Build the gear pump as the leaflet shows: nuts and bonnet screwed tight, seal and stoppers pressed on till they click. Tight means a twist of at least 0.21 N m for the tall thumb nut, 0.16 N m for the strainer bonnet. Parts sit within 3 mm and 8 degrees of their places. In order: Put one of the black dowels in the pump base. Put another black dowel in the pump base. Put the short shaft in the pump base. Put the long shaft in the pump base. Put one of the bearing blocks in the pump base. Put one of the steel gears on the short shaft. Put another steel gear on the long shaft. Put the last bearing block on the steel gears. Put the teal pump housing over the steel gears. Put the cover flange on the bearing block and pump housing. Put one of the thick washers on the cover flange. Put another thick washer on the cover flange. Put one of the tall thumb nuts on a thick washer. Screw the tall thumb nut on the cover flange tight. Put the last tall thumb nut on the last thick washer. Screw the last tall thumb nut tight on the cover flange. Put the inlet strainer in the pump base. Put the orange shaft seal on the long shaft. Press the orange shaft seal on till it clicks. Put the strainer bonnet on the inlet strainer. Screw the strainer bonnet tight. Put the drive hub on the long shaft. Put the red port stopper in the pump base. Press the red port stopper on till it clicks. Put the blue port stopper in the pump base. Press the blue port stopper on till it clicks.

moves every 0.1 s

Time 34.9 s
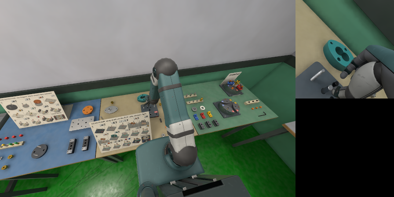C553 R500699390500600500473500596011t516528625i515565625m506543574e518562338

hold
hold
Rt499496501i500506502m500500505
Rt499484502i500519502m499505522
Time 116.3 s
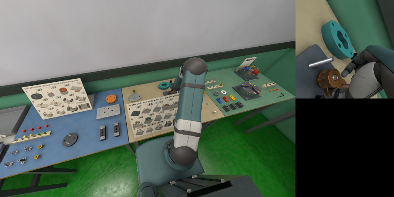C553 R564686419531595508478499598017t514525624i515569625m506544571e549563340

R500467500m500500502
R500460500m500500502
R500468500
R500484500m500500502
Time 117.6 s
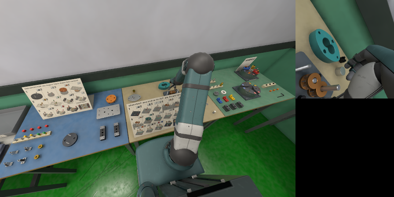C552 R564671420531595508478499598078t515496625i517600625m504578623e547553332

Rm501528502
Ri503501500m500513499
hold
R496501506500499500500
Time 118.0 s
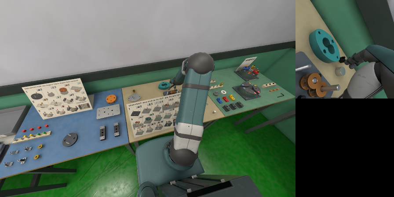C553 R564671420531595508478499598096t515488623i521605624m504606625e547553332

R489503519500498501500
R482506531499498502500
R477508539499497502500
R474510542499497502500
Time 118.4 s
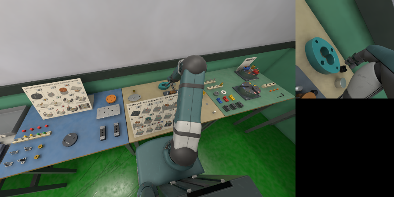C553 R557674432529595508475500597096t515488623i521606624m504606625e545560339

R473513543499497502500
R476515538500498502500
R482518528
R489514516501499501500
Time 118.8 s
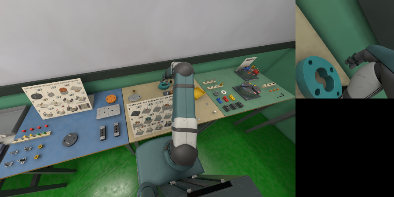C553 R548680447526596507472501596096t515488623i521606624m504606625e541574348

R495506507
R498501502
hold
hold
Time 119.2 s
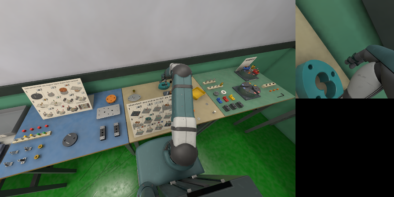C552 R546682449526596508472500596096t515488623i521606624m504606625e541576349

R499514499500499500500
R499528499500499499500
R499529499
R500520500
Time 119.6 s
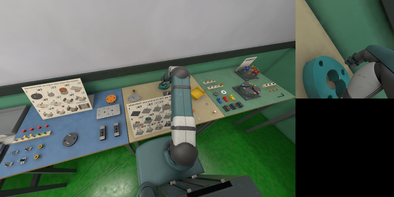C553 R546691449526596508471500596096t515488623i521606624m504606625e541582351

R500510500
hold
hold
hold
Rt500504501i500495501m500495500
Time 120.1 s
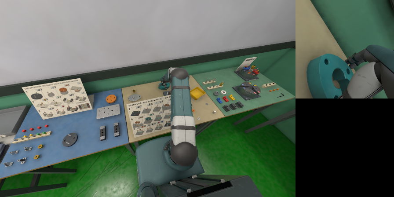C552 R546694449526596508471500596096t515488623i521606624m504606625e541584352

hold
Rt500508501i500493501m500495500
Rt500507501i500495500m500495500
Rt499506500i500495500m500495500
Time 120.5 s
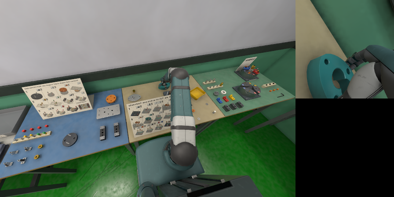C552 R546694449526596508471500596089t516495624i521598626m504600625e541584352

Rt499500500i500501500m500495500
Rm500495500
Rt500507501i500495501m500499500
Rt500520502i500487501m500496500
Rt501531501i500481501m500492500
Rt501533500i499480501m500490500
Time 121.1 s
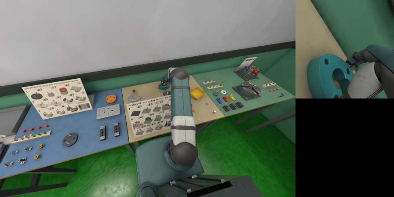C552 R546694449526596508471500596083t515498625i521596626m504596625e541584352

Ri499480501m500490500
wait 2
R499500500501497497500
R499500500502494495500
R499500499501495496500
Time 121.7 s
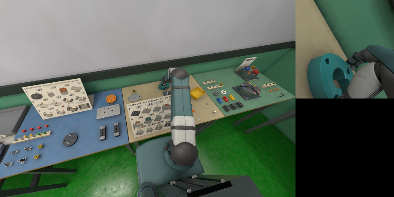C553 R546694449529595511466500594083t516498625i521596626m504596625e540584352

hold
hold
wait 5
R499496500
R499489499
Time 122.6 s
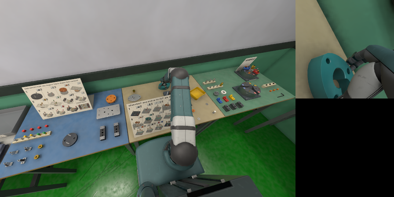C553 R546694449530595511465501594083t516498625i521596626m504597625e540583352

R501472498
R503457494
R507448487501501500500
R512448479501502500500
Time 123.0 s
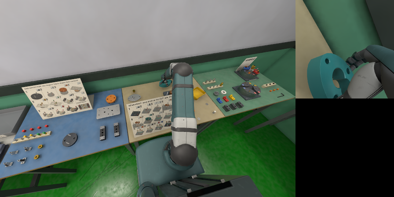C553 R547678446531594512465500594083t516498625i521596626m504597625e541571346

R517455471500503500500t499531500i499479501
R522463465499504500500
R525473460499504499500
R526483457500505499500
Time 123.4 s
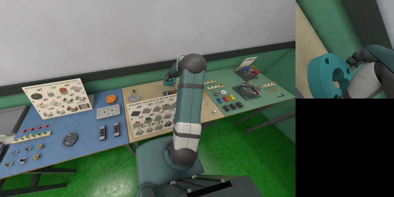C553 R555663431532594510470500595083t516498625i521596626m504597625e543554333

R523496462500505500500
R519505472499504499500
R511505485
R505501494
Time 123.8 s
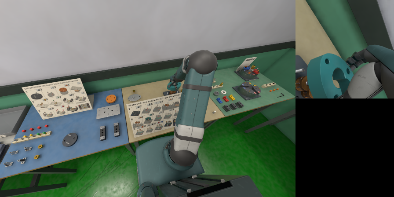C553 R563664419533594509475500597083t516498625i521596626m504597625e546549327

hold
hold
hold
hold
hold
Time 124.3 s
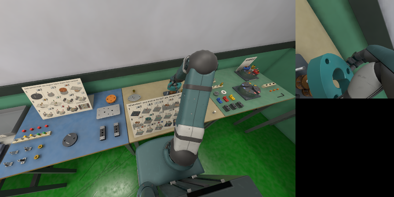C553 R563664419533594508475500597083t516498625i521596626m504597625e546549327

R501498500
hold
hold
hold
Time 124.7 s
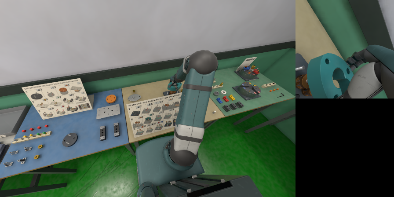C553 R563664419533594508475500597083t516498625i521596626m504597625e546549327

R500502499500501501500
R500507499
R500509499
R500508499
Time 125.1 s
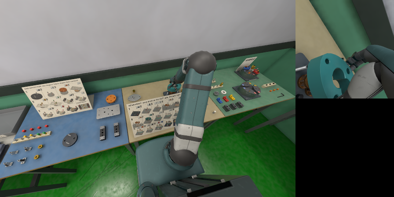C553 R563668419532594507476500597083t516498625i521596626m504597625e546551329

R500510499
R500514499
R500517500
R500517500
